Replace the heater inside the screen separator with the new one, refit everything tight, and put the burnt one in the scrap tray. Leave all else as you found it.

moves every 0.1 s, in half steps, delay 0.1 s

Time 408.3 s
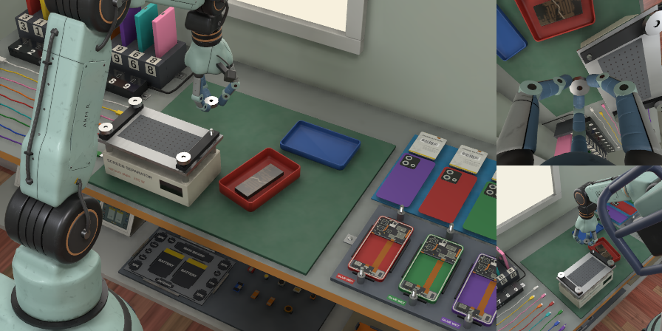C542 R475756589501600501402501479024t500480646i518510647m483510646e436653523

R492502468498402501500
R496504480498424501500
R498506488500450500500
R497504495500478500500
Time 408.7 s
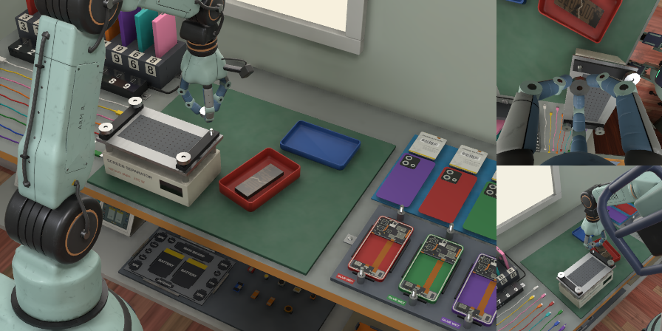C542 R473757584500600500429500429024t500480646i518510647m483510646e435652520

R499502498500494500500
hold
hold
R503510501
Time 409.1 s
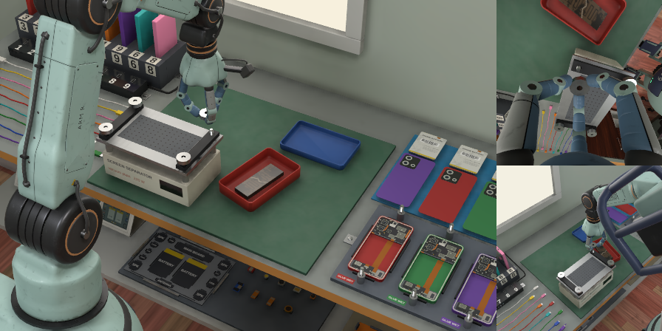C542 R473757584500600500431500427024t500480646i518510647m483510646e435652520

R507520501i490495496m508497497
R510530501
R509536500
R504528500
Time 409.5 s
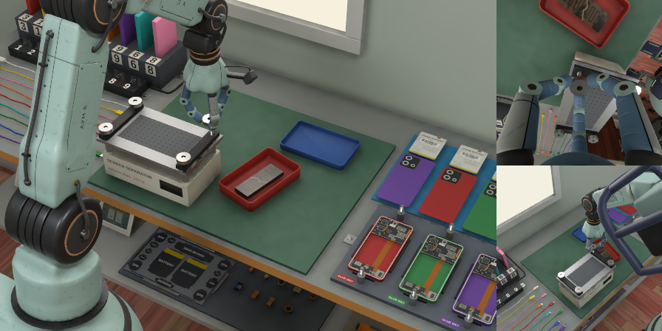C542 R475764584500600500431500427024t500480646i517510647m483510647e437653523

R500518500
R500514500
R500510500
R500506500
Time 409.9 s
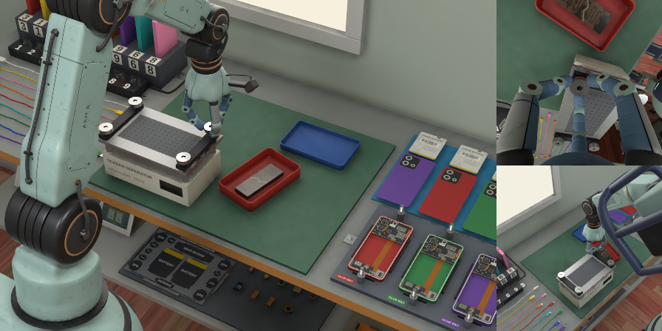C542 R475767584500600500431500427024t500480646i517510647m483510646e438654524

hold
hold
R500502500500522500500t500510496i486493493m513494494
R500502500500548500500t500512494i482491490m517492492
R500502500500572500500t500513494
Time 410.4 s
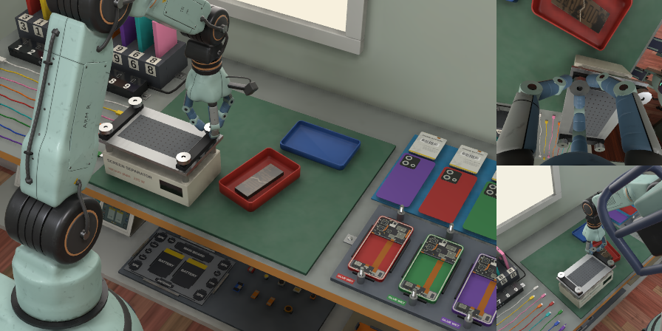C542 R475767584500600500420500440023t500480646i517510646m483510646e438654524

R500500500500592500500
R500500500500600500500
R500500500500604500500
R502500499501604502500
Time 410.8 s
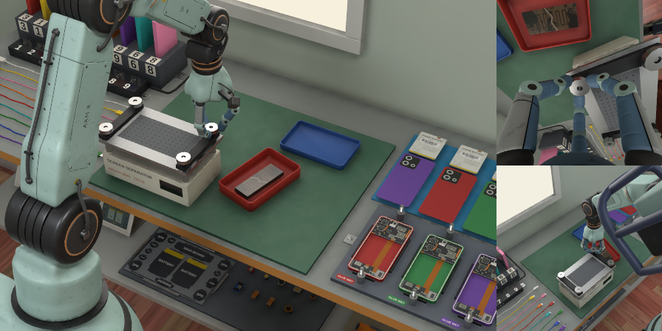C542 R475767584500600500401500510023t500481646i517510646m483510646e438654524

R502502499501600502500
R502500499500602500500
R502500499500602500500
R500502500500602500500
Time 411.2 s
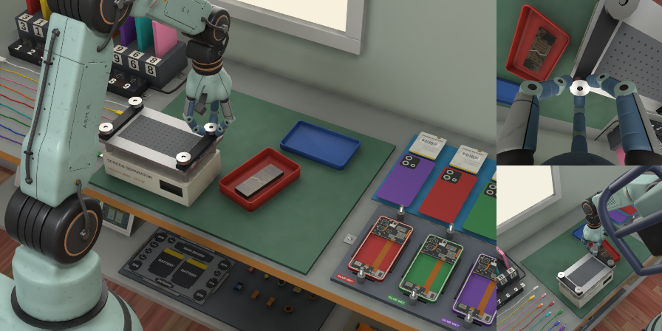C542 R475767584500600500435500576023t500481646i517510646m483510646e438654524

R500500500500604500500
R502500499500602500500
R502502499502602499500
R502500499503602501500
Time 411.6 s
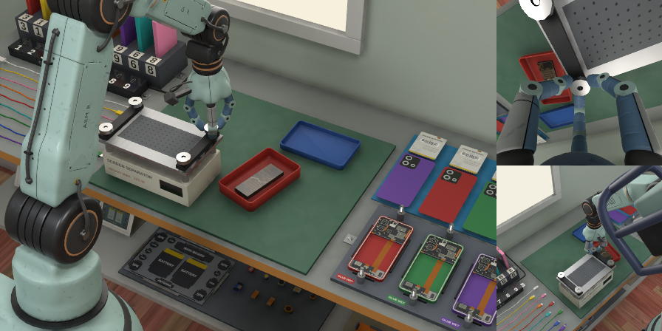C542 R475767583500600500509500600023t500481646i518510647m484510646e438654524

R500500500501600502500
R500502500500602500500
R500500500500602500500
R500500500501602502500
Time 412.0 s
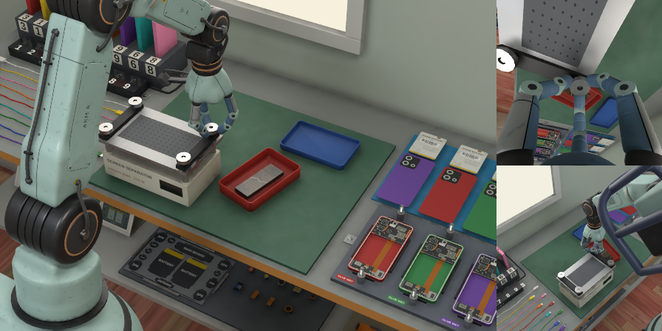C542 R475767583500600500575500566023t500481646i518510647m484510646e438654524

R502502499501604502500
R500500500500604500500
R500500500500602500500
R500502500500604500500
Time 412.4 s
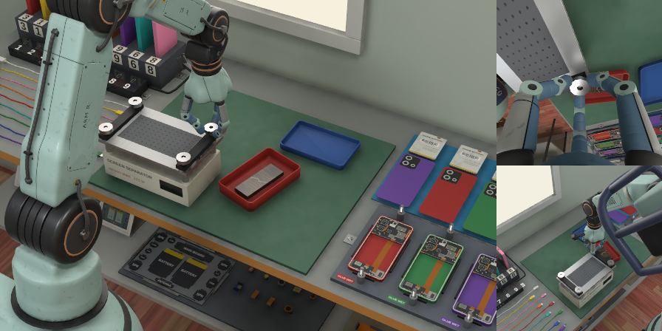C542 R475767583500600500600500493023t500481646i518510647m484510646e438654524

R500500500500600500500
R500500500500602500500
R500502500503604501500t501512495i481492490m515492492
R500500500503604501500
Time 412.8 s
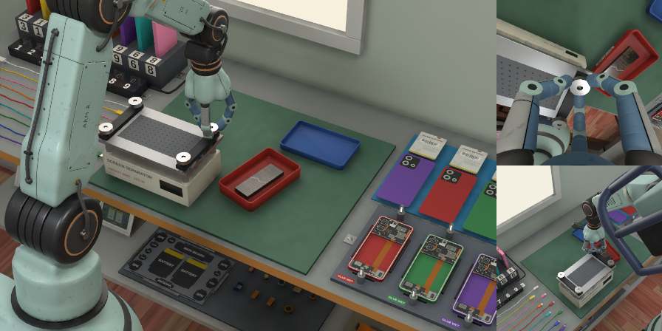C542 R475767584500600500567500425023t500481646i518510646m484510646e438654524

R502500499500604500500
R500502500500602500500
R500500500500598500500
R500500500501588502500
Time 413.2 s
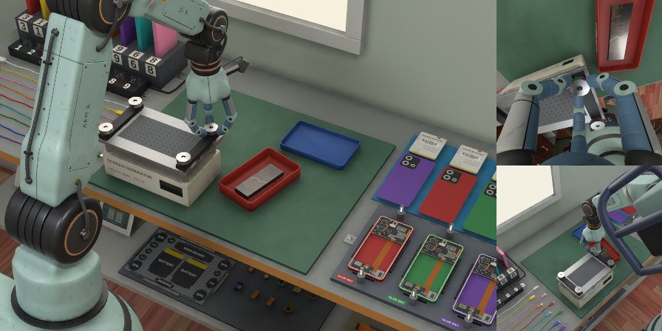C542 R475767584500600500495500400023t500480646i517510646m483509646e438654524

R500502500500568500500
R500500500500538500500
R500500500500512500500
hold
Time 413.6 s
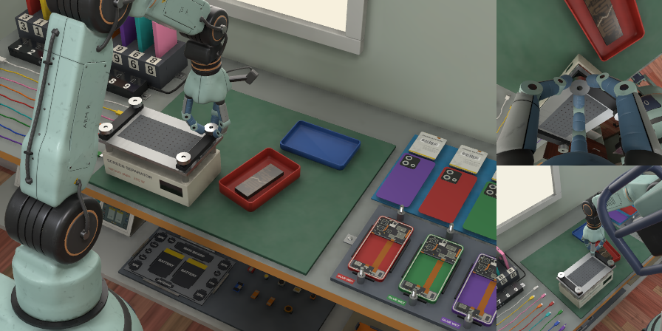C542 R475767584500600500463500407023t500481646i517510646m483509646e438654524

hold
R502500499t500506498i490496496m508496497
R502498499500494500500t500499500i499500500m501500500
R502498499500470500500t500498500i502501500m498501500
R502498499500444500500t500496500i504502500m497502500
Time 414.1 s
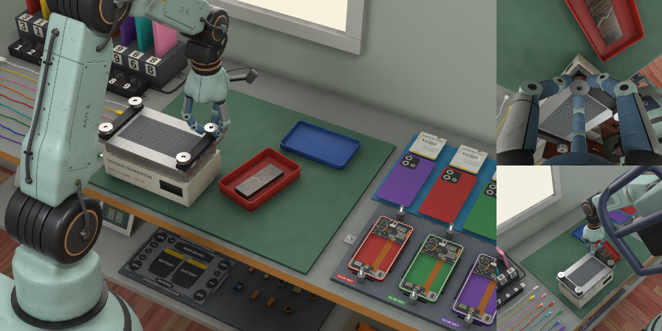C542 R475767584500600500473500404026t500479647i518511647m481509647e438654524

R502500499500418500500t500495499i505502499m496504499
R500500500499400498500t500495500i505502500m496504499
R500500500499392498500t500497500i503501500m497503500
R500500500500392500500m499501500
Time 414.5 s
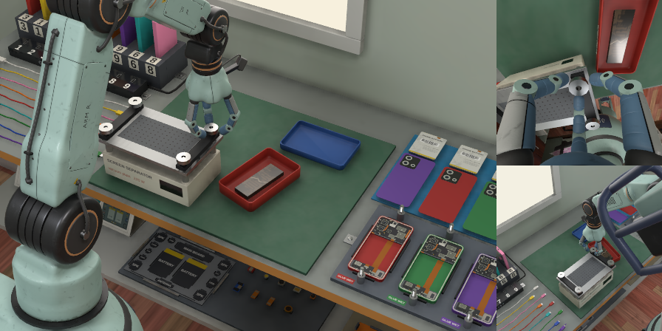C542 R475767584500600500542500409037t500474646i523513646m477513646e438654524

R500500500500392500500
R500500500500390500500
R500500500499392498500
R500500500499390498500
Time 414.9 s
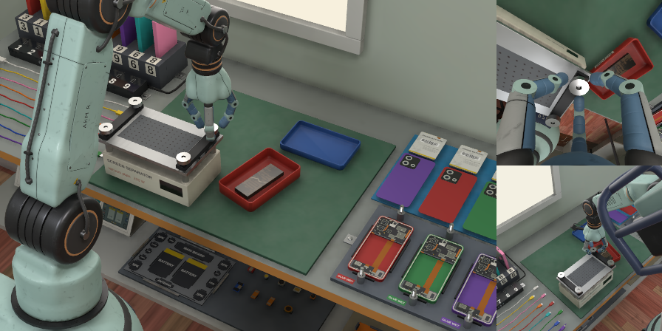C542 R475767584500600500595500470037t500473646i523513646m477513646e438654524

R500500500498392501500
R500500500498390501500
R500500500500390500500
R500500500500390500500
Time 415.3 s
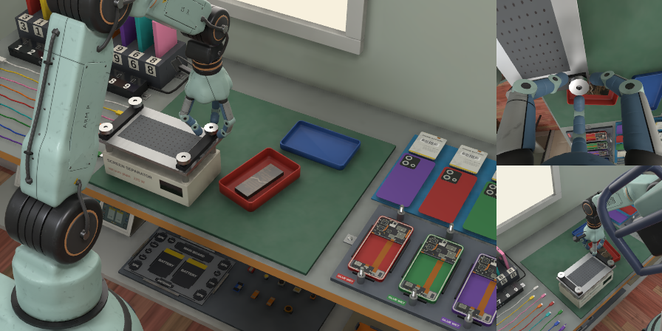C542 R475767584500600500587500550037t500473646i523513646m477513646e438654524

R500500500499392498500
R500500500499392498500
R500500500500390500500
R500500500500394500500
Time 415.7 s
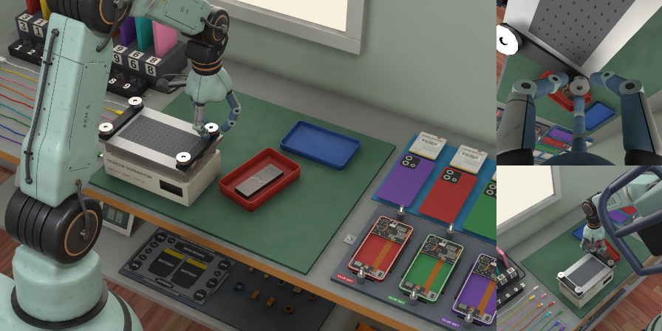C542 R475767584500600500522500598037t500473646i523513646m477513646e438654524

R500500500499392498500
R500500500499390498500
R500500500500390500500
R500500500500392500500
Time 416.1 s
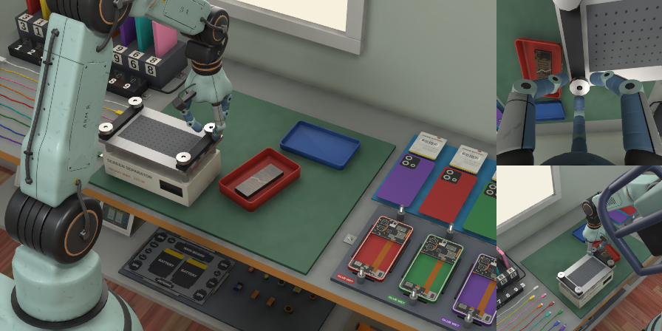C542 R475767584500600500443500582037t500473646i523513646m477513646e438654524

R500500500499390498500
R500500500499390498500
R500500500499394498500
R500500500499396498500
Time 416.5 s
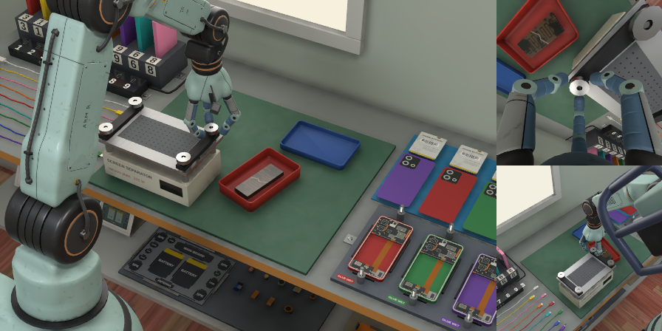C542 R475767584500600500401500513037t500473646i523513646m477513646e438654524

R500500500500410500500
R500500500500432500500
R500500500500462500500
hold
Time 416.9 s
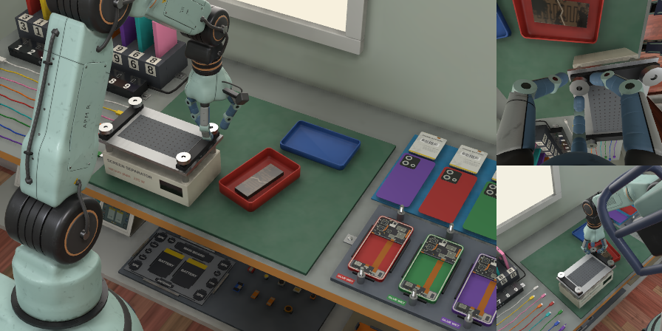C542 R475767584500600500408500462037t500473646i523513646m477513646e438654524

hold
hold
Rt500505500i496498500m504498500
R500500500500502500500
R498500501500506500500t500505500m504498500
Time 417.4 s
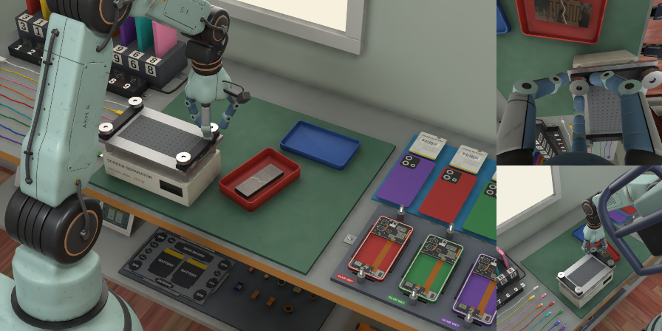C542 R475767584500600500408500462031t500477647i521512646m479512646e438654524

R498500501500512500500t500505500i496498500m504498500
R500500500500528500500t500501500i496498500m504498500
R500500500500548500500t500499500i496498500m504498500
R500500500500576500500t500502499i499500499m501499499
